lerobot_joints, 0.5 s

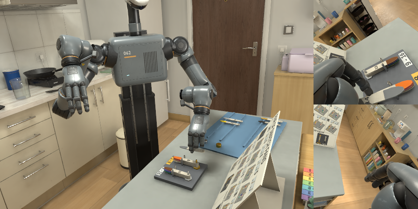R joints 19 38 9 138 41 -114 28, 480 -301 325, 0 0 -100, 100 0 0, 96, tips 17 -13 122, 29 106 123, 6 107 125, -18 107 121. L joints 16 28 -29 113 30 -72 9, 549 93 88, 0 -3 -100, -82 57 -1, 3, tips 17 -33 124, 25 -60 125, 6 -43 69, -13 -41 62. Torso joints 707. Base. Camera 1334 -259 596, -91 24 -34, 28 96 -7
{"right_j1.pos": 19.1, "right_j2.pos": 38.4, "right_j3.pos": 8.8, "right_j4.pos": 137.6, "right_j5.pos": 40.9, "right_j6.pos": -114.5, "right_j7.pos": 28.5, "right_grip.pos": 100, "right_thumb_x.pos": 16.9, "right_thumb_y.pos": -12.7, "right_thumb_z.pos": 121.9, "right_index_x.pos": 29.1, "right_index_y.pos": 106.0, "right_index_z.pos": 123.5, "right_middle_x.pos": 5.6, "right_middle_y.pos": 107.0, "right_middle_z.pos": 124.6, "right_ring_x.pos": -18.0, "right_ring_y.pos": 106.8, "right_ring_z.pos": 121.1, "left_j1.pos": 16.1, "left_j2.pos": 27.7, "left_j3.pos": -29.4, "left_j4.pos": 112.8, "left_j5.pos": 30.0, "left_j6.pos": -71.9, "left_j7.pos": 8.7, "left_grip.pos": 3, "left_thumb_x.pos": 16.5, "left_thumb_y.pos": -32.7, "left_thumb_z.pos": 123.7, "left_index_x.pos": 24.7, "left_index_y.pos": -60.4, "left_index_z.pos": 125.0, "left_middle_x.pos": 5.6, "left_middle_y.pos": -43.4, "left_middle_z.pos": 69.2, "left_ring_x.pos": -13.3, "left_ring_y.pos": -41.4, "left_ring_z.pos": 61.6, "t1.pos": 706.6, "forward.pos": 0.0, "left.pos": 0.0, "turn_left.pos": 0.0}

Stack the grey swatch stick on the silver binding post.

{"right_j1.pos": 19.1, "right_j2.pos": 38.3, "right_j3.pos": 8.8, "right_j4.pos": 137.7, "right_j5.pos": 41.0, "right_j6.pos": -114.5, "right_j7.pos": 28.5, "right_grip.pos": 100, "right_thumb_x.pos": 16.8, "right_thumb_y.pos": -12.7, "right_thumb_z.pos": 121.9, "right_index_x.pos": 29.1, "right_index_y.pos": 105.9, "right_index_z.pos": 123.5, "right_middle_x.pos": 5.6, "right_middle_y.pos": 107.0, "right_middle_z.pos": 124.6, "right_ring_x.pos": -18.0, "right_ring_y.pos": 106.8, "right_ring_z.pos": 121.1, "left_j1.pos": 27.3, "left_j2.pos": 17.3, "left_j3.pos": -35.6, "left_j4.pos": 95.9, "left_j5.pos": 23.0, "left_j6.pos": -67.5, "left_j7.pos": 15.0, "left_grip.pos": 0, "left_thumb_x.pos": 17.4, "left_thumb_y.pos": -36.0, "left_thumb_z.pos": 123.0, "left_index_x.pos": 24.8, "left_index_y.pos": -56.5, "left_index_z.pos": 123.9, "left_middle_x.pos": 5.6, "left_middle_y.pos": -43.4, "left_middle_z.pos": 69.7, "left_ring_x.pos": -13.2, "left_ring_y.pos": -41.0, "left_ring_z.pos": 62.3, "t1.pos": 706.6, "forward.pos": 0.0, "left.pos": 0.2, "turn_left.pos": 0.0}
